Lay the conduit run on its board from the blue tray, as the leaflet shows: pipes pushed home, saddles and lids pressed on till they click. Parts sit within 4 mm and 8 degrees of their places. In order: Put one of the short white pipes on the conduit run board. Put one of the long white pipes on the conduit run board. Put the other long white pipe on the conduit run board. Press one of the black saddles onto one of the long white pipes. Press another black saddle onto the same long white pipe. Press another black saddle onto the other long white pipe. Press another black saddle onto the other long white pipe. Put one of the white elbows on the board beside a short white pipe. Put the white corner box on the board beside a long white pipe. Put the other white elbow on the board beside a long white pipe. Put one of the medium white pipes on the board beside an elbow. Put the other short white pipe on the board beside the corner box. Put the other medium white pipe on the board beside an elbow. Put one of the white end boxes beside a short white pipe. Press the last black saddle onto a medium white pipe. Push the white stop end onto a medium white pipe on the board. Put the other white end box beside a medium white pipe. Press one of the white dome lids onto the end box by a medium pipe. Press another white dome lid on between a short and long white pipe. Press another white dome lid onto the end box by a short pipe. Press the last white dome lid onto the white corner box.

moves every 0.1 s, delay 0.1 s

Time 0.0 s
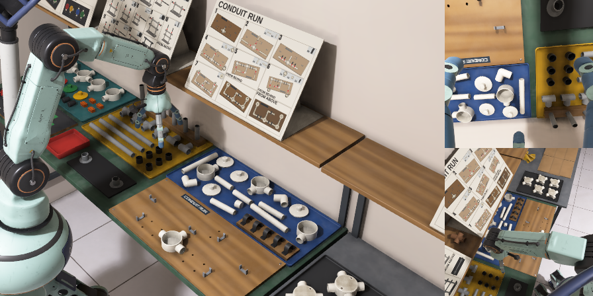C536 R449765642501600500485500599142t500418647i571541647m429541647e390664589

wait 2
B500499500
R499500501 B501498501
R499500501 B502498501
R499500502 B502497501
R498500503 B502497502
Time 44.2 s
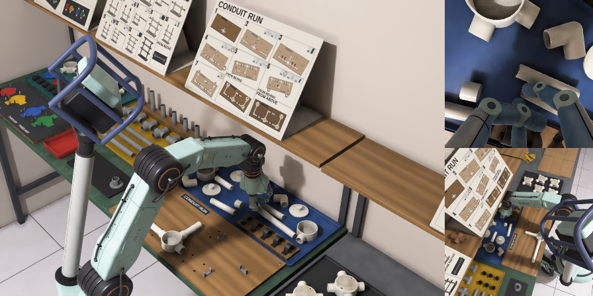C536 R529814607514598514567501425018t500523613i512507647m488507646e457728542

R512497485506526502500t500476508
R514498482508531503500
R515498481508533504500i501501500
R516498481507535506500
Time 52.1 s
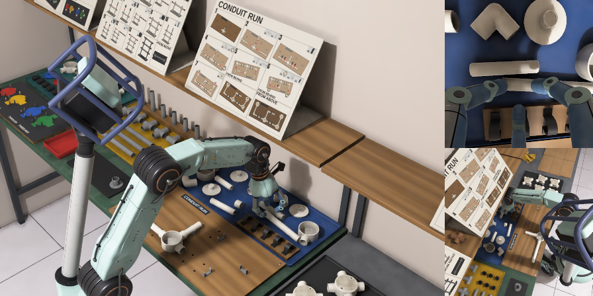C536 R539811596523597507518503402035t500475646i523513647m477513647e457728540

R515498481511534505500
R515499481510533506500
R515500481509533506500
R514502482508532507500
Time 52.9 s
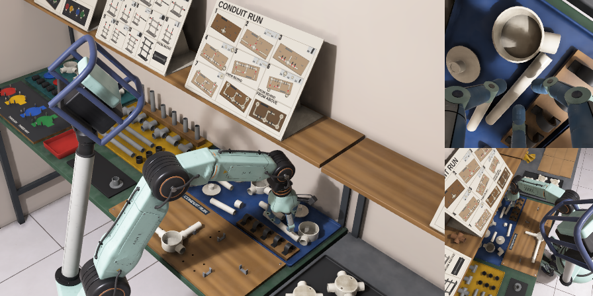C536 R551811581516598515429522433036t500474646i523513647m477513647e463730536

hold
hold
hold
R500503499497500503500
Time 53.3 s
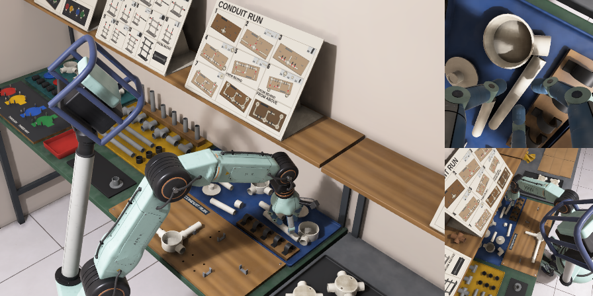C536 R552812580516598514424521439036t500474646i523513647m477513647e464731536

R500506498494500506500
R501511498494500507500
R501513498494500506500
R500514499
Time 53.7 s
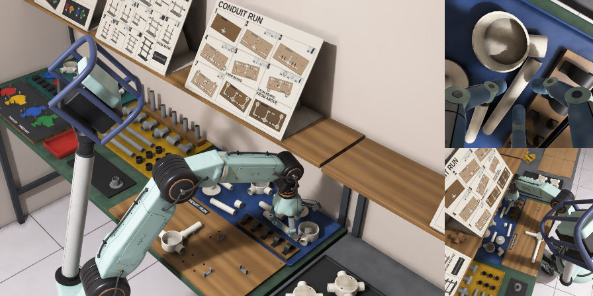C536 R552815579508599507422511438036t500474646i523513647m477513647e468734539

R500513500
R500508499
hold
hold
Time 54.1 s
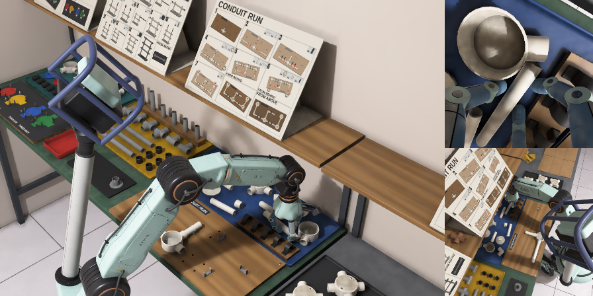C536 R552819578506600505422508438036t500474646i523513647m477513647e471736540

hold
Rt500511500i490494500m510495499
Rt500507498i490494496m511494496
Rt500503500i497498500m504498500
R500500500500500501500t500499500i496497500m498500500
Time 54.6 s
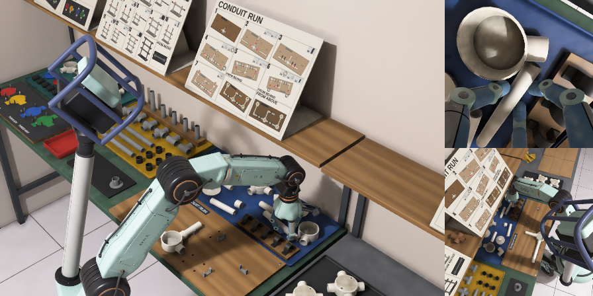C536 R552819578506600505422508438024t500478647i516510646m484510646e471736540

Rt500514495i486491493m513491493
Rt500526487i472483480m528483480
Rt500533480i467479470m535479470
Ri475481476m526481476
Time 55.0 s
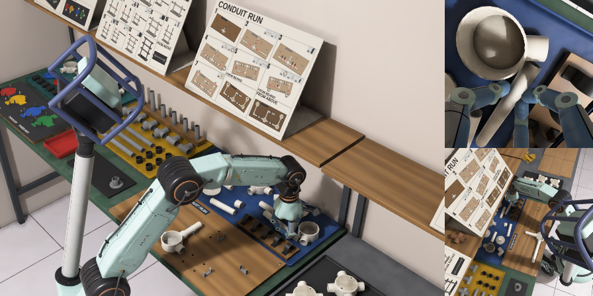C536 R552819578505600505422507438011t500479646i505509642m494509642e471736540

Rt500532480
hold
hold
R499490500503501496500
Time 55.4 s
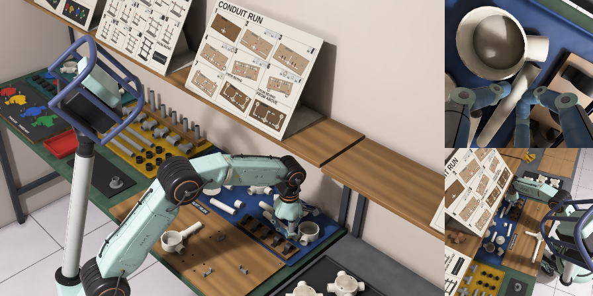C536 R552819578505600505422507438011t500480646i505509642m495509641e471736540

R499479500507500492500
R498471498510499489500
R497469498510498488500i475480476
R491475496506491489500
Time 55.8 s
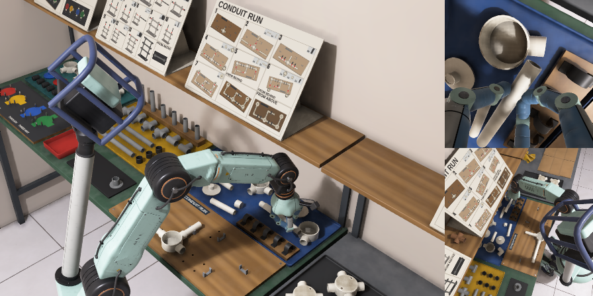C536 R552810578518597516425524439011t500481646i505509642m495509641e464731536

R485484494501483492500
R481493491494476495500
R477499490489471497500
R475502490487469499500
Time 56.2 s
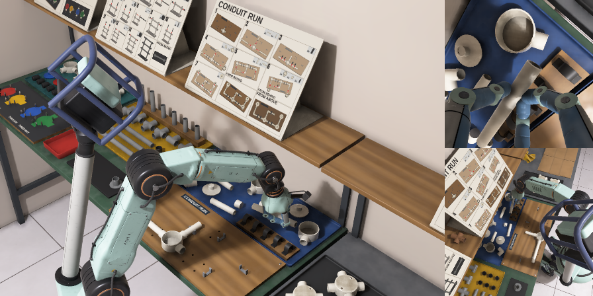C536 R545804575523595519448529419011t500481646i505509642m495509642e453724531

R476501490487469502500
R476502489486468503500
R476502489487467504500
R475502490489467504500
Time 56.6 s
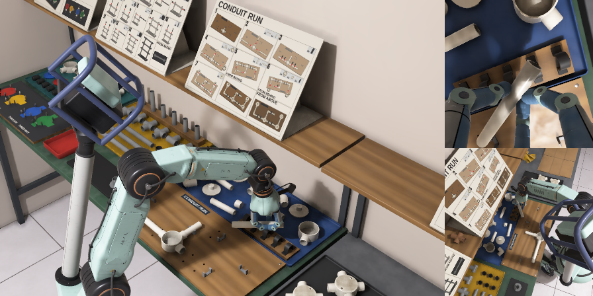C536 R534805570515599509492510401011t500481646i505509642m495509642e448722530

R475502489490467504500
R474501489492467503500
R474502489493466502500
R474502488494466501500
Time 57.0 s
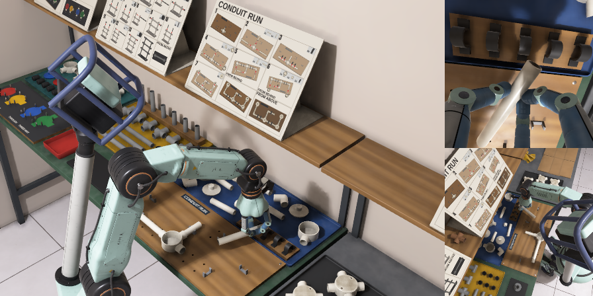C536 R523806565508600500541497409011t500481646i505509642m495509642e443720528

R474502488495466501500
R474502489496466502500
R474502489496466502500
R474502489496466501500
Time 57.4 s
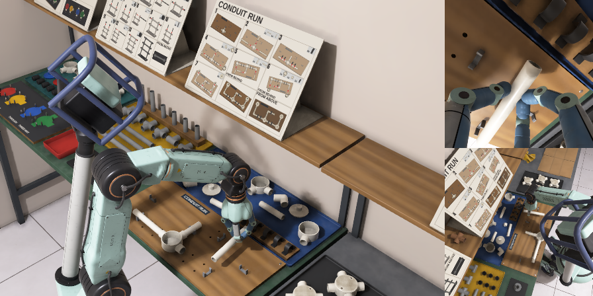C536 R511807560508600497581492442011t500481646i505509642m495509642e434718523

R473502488496466501500
R474502488495466502500
R474502489495465503500
R474502489496465503500
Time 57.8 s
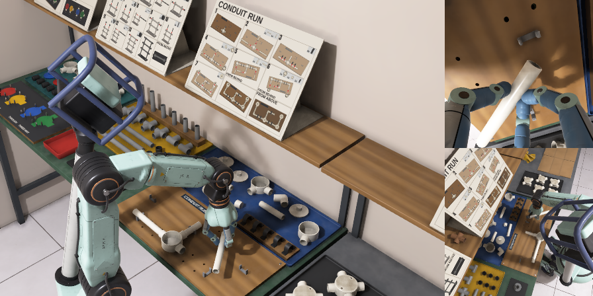C536 R500808555509599494599491491011t500481645i505509642m495509642e424716517

R473502488496466502500
R473502488495466502500
R475502489495467503500
R478504490496471503500
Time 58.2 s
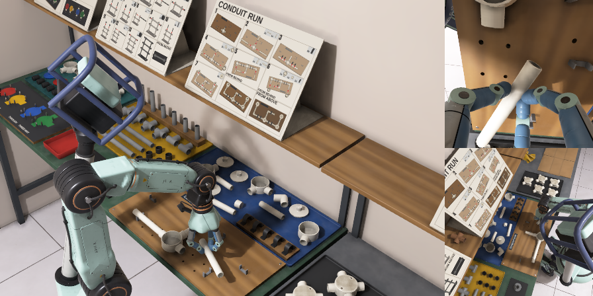C536 R488808550510599492590494543011t500481645i505509642m495510642e415716510

R482506493497477502500
R489511496498486502500
R495515498499493501500
R499511499
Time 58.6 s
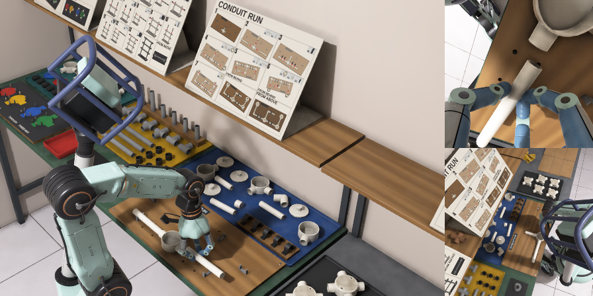C536 R482811547510599491575499566011t500481645i505509642m495510642e409717506

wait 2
R500500500
hold
R498501501
R496501503499500500500
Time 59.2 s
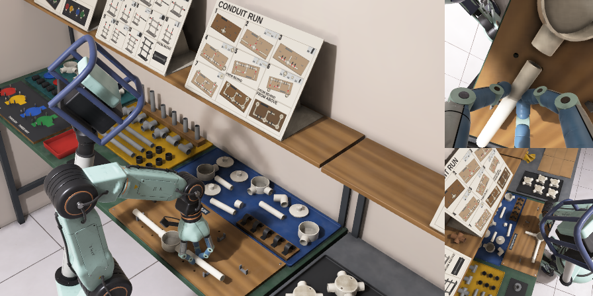C536 R482814547510599491573499568011t500481645i505509642m495510642e410717506

R496501503
R496501503499499500500
R496502503
R496502504
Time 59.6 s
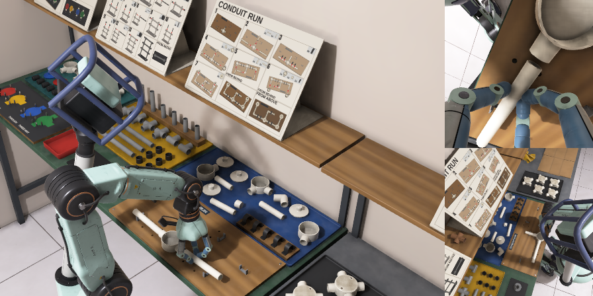C536 R480815548510599490573500568011t500481645i505509642m495510642e411717505

R496502504
R496502504502500501500
R497502504503500502500
R497502503503500503500
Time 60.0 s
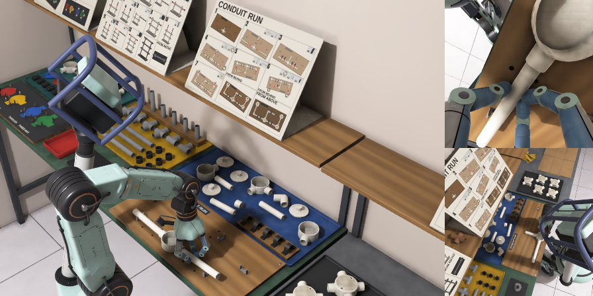C536 R478816550509599491573500569011t500481645i505509642m495510642e412717504

R500500500500500500500
R501499500
hold
hold
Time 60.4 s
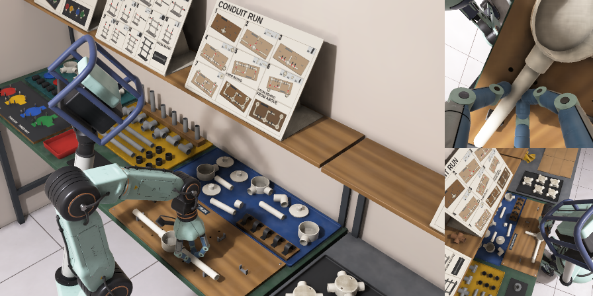C536 R478816550509599492573499569011t500481645i505509642m495509642e411717504

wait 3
R499501502500500501500
R497502503501500502500
R500500500500500500500
Rt500531481
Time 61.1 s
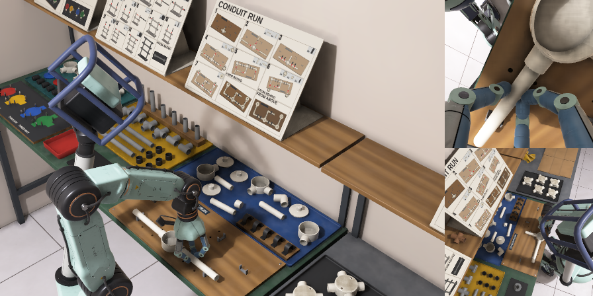C536 R478816550507599492573500569011t500481646i504509642m494509642e412717505

hold
hold
hold
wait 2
R499500502
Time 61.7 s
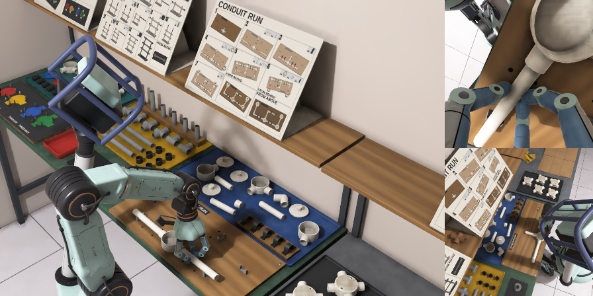C536 R478816550508599492573500569011t500481646i504509642m495509642e412717504

R498501503502501501500
R497502505503501502500i477480476
R500499500499500499500
hold
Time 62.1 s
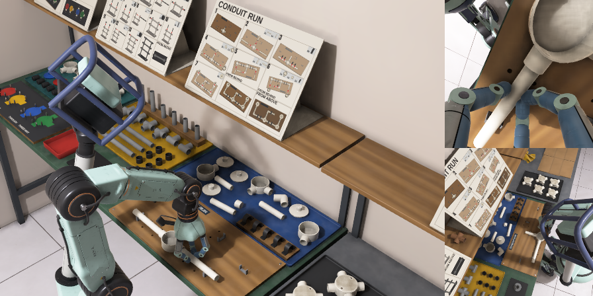C536 R478816550507600493573500568011t500481646i504509642m494509642e411717505

R500500500
hold
hold
hold
R503500497m524480477
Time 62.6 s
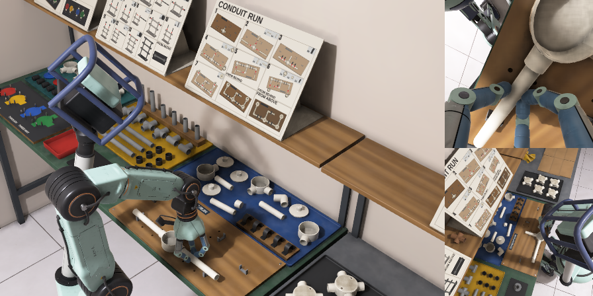C536 R478816550508599492573500568011t500481645i504510642m495509642e412717504

R506499494t500530482
R507496494499500499500
R505493496498500498500
R503495497
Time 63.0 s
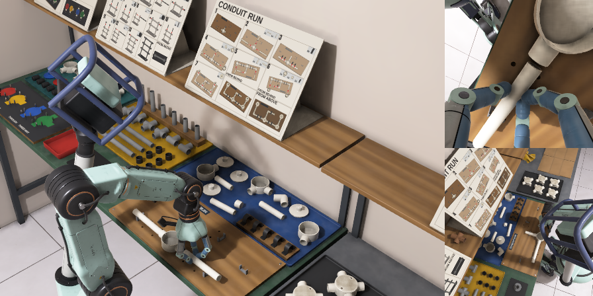C536 R480815548509599491573500568011t500481646i504510642m495509642e411717505

hold
hold
hold
R499500501500499500500
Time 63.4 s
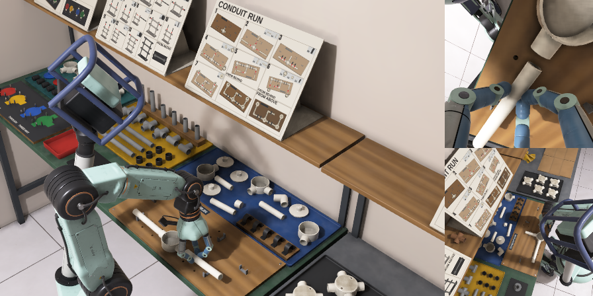C536 R481814547510599490573499568011t500481646i504510642m495509642e410717505

R498501502500498501500
R497503503501498501500
R497503504501498501500
R496503504501498502500
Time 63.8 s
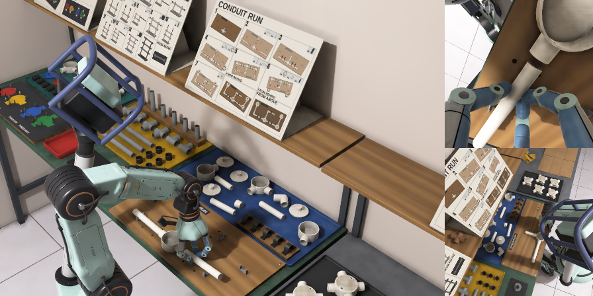C536 R480814548509599491571500570011t500481646i504510642m495509642e411717505

R496502504502499502500
R496502503502500502500
R497501503502500501500
R497501504502500501500
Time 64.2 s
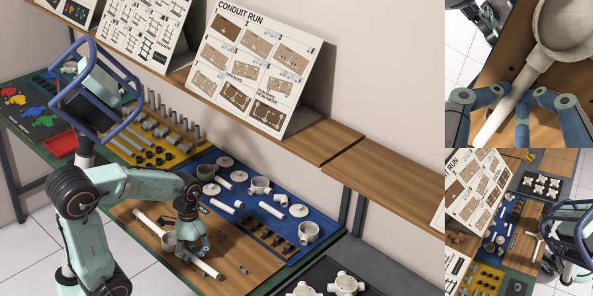C536 R478815550506600494570500571011t500481646i504510642m495509642e411717505

R496501504502500502500
R500500500500500500500
hold
R501500501500500500500
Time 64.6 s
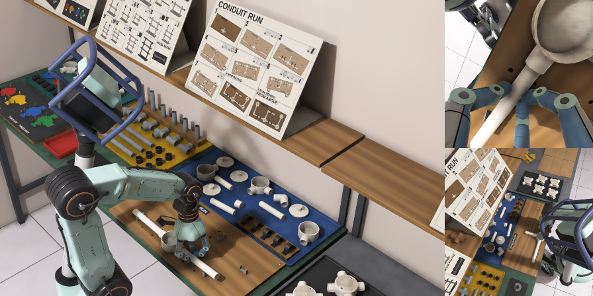C536 R478815550506600494570500571011t500481646i504510642m494509642e411717505

hold
R500500500
hold
R499500501
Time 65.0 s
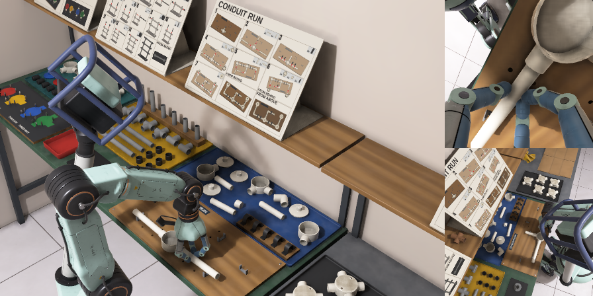C536 R478815550506600495570500571011t500481646i504510642m494509642e411717505

R498501502501500501500
R497501504502501502500
R500500501500500500500
Ri478480477
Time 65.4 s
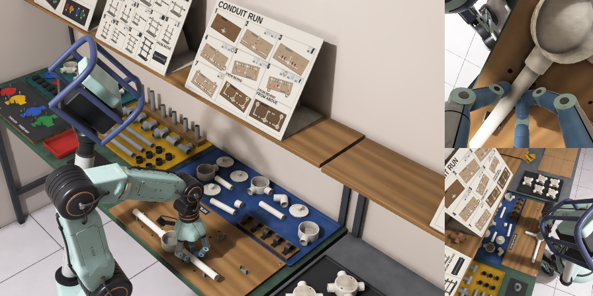C536 R478816550504600496571500571011t500481646i504509642m494509642e411717506

hold
hold
hold
hold
R503499498
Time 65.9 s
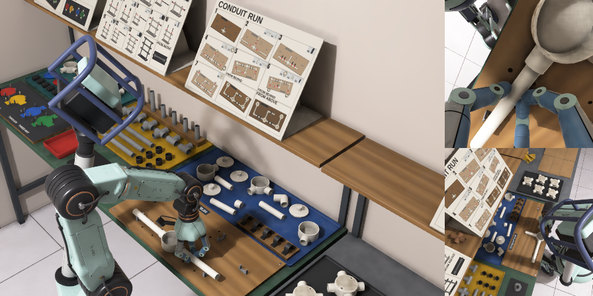C536 R478816550505600495570500571011t500481646i504510642m494509642e411717506

R505499495500501500500
R505496494499501499500
R505493495497501497500
R503494497
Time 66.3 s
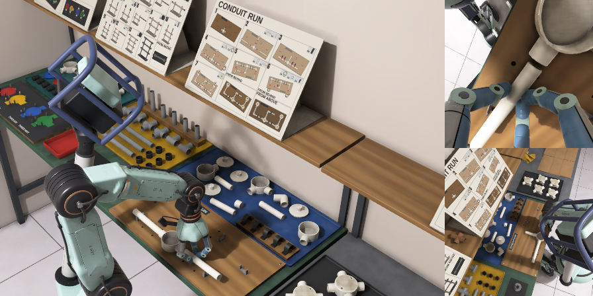C536 R480814548506600494571500571011t500481645i504510642m494509642e410717507

Rm524480478
hold
hold
R499501501500499501500t500529483m523480478
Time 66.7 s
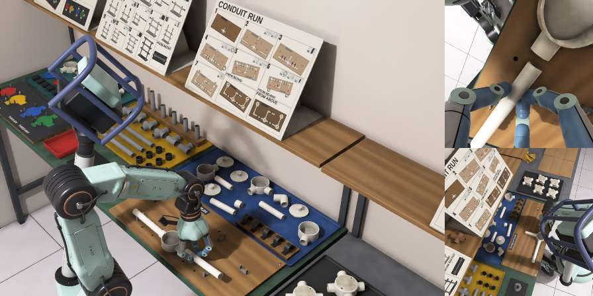C536 R480813548508599493571500570011t500481645i504510642m495509642e410717506

R499503502501498502500i478480477m523481478
R499504503502497502500i478480478
R497503503m522481479
R496502504t500528483
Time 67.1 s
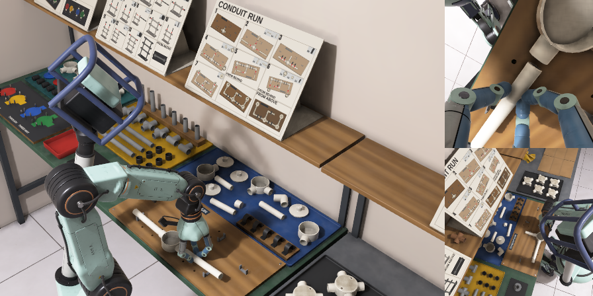C536 R480814549506600494569500573011t500481645i504510643m495509642e410717507

R496502504
R496503503501500501500
R496502503502500502500
R497502504503500503500
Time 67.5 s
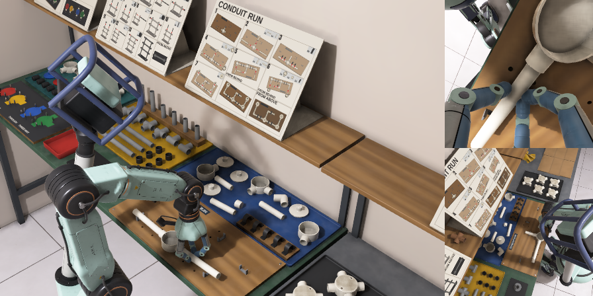C536 R478815550505600495569500573011t500481645i504510642m494509642e411717506

R500500500500500500500
hold
hold
hold
